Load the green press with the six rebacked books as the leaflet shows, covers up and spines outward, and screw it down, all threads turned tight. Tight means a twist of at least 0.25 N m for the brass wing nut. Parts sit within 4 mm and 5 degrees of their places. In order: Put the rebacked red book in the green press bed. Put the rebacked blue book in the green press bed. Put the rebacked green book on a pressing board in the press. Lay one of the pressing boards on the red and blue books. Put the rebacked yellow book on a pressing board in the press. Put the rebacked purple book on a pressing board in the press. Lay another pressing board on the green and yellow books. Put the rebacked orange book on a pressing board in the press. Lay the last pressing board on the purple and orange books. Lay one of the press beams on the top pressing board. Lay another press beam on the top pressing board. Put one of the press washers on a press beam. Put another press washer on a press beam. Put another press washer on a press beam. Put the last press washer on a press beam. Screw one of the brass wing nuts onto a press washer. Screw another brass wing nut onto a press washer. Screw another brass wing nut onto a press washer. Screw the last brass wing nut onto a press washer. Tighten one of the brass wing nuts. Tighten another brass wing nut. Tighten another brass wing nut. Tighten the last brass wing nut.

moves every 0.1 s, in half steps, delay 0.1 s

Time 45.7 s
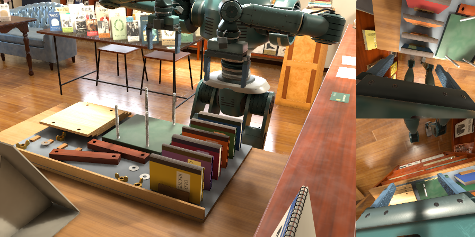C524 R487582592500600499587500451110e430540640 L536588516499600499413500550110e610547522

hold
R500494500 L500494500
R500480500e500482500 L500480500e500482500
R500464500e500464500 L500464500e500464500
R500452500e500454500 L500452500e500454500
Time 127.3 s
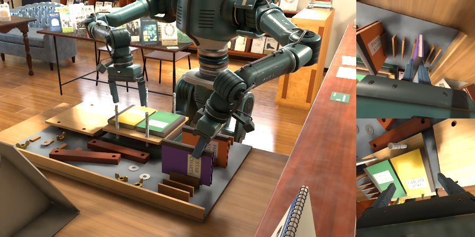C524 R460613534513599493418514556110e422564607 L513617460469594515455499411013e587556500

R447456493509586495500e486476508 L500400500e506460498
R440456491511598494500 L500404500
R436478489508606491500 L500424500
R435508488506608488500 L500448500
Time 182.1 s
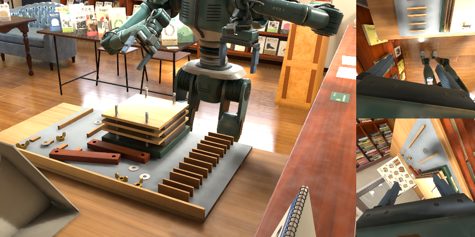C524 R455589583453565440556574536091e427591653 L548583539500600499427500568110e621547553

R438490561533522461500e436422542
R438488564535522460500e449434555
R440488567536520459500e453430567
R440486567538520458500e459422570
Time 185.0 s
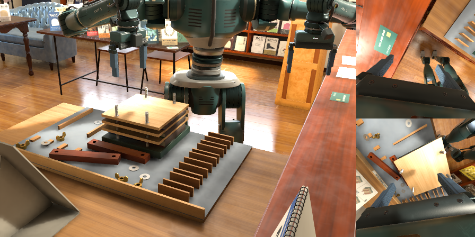C524 R464583525501600499561500579110e408555572 L606584531500600499401500516110e658547582

B504500510
hold
hold
hold
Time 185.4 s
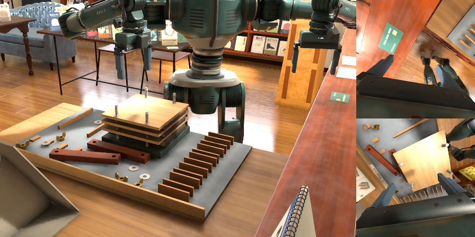C524 R467583522501600499559500581110e411555565 L608583532500600499401500513110e660547585

hold
hold
hold
R487510490500496500460e493494508
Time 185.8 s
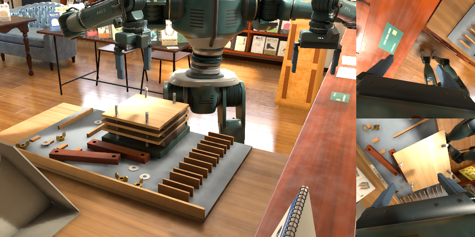C524 R467583522501600499559500581110e411555565 L608583532500600499401500513110e660547585

R473522478500490500460e490486513
R453538463500482500460
R439550451500474500460
R427558443500472500464
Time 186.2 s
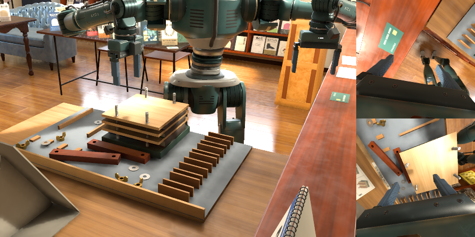C524 R461588516501600499551500586083e409554567 L609583532500600499401500513110e660547585

R425562439500470500500
R425568439498470501500
R429572441498472501500
R435582446498474501500
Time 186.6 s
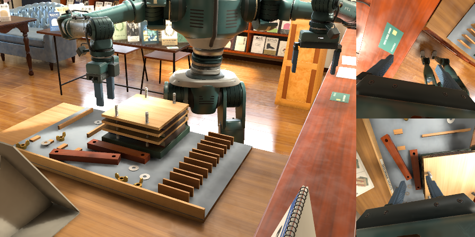C524 R445602503501600499531500595052e408557569 L608583532500600499401500513110e660547585

R443592453500476500500
R453596463500482500500
R464592470498486501500
R476574478498490501500
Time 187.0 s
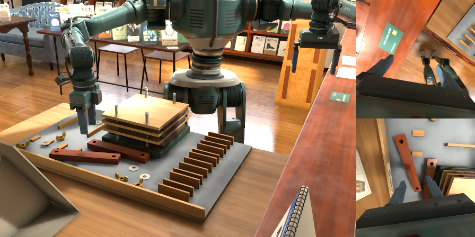C524 R434620494502600500517500599052e411562567 L608583532500600499401500513110e660547585

R485550487498492501500
R494524492
hold
R500500500
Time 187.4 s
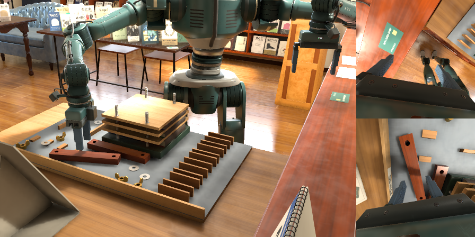C524 R431629491501600499512501599052e414566565 L608583532500600499401500513110e660547585

hold
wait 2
R502516499
R502530499
R503542500
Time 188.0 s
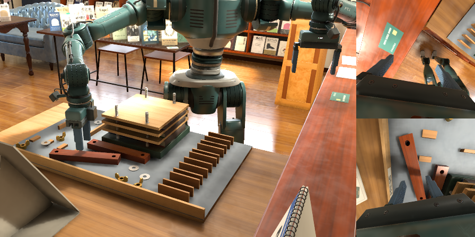C524 R431630491501600499512501599052e414566565 L609583532500600499401500513110e660547585

R503542500
R500536500
R500522500
R502510499
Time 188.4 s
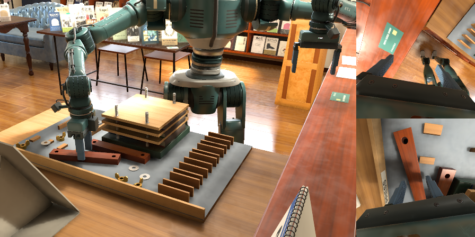C524 R431639491501600499512501599052e416570564 L608583532500600499401500513110e660547585

hold
hold
R498500501500500500460
R498500501500500500460
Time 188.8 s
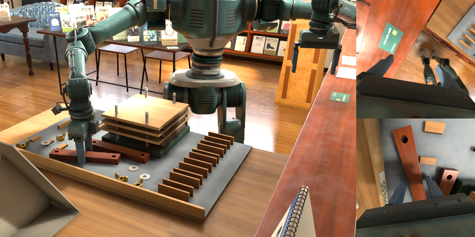C524 R431640490501600499512501599052e416570564 L608583532500600499401500513110e660547585

R500500500500500500460
R500500500500500500460
R500500500500500500466
hold
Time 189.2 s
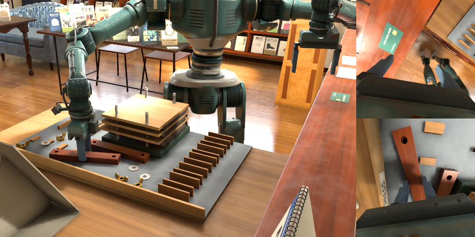C524 R431640491501600499512501599033e416570564 L608583532500600499401500513110e660547585

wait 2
R500474500
R504444502500498500500
R518410506500490500500
R534390517500480500500
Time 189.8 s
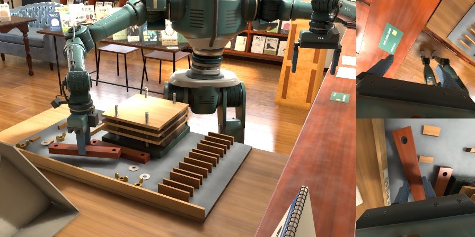C524 R432632491501600499511501599033e415568565 L608583532500600499401500513110e660547585

R547380524500472500500
R557382531502464499500
R570392537502458499500
R582408543502450499500e498474494
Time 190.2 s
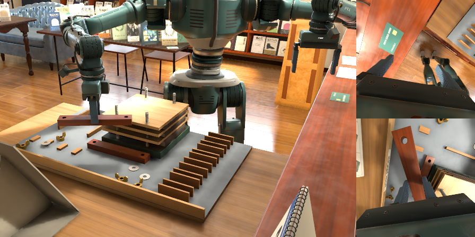C524 R442608497501600498489502599033e411561567 L608583532500600499401500513110e660547585

R599444552502440499500e504486489
R611478561503430500500e512502483
R619500565501426502500e520510474
R620506563502426499500
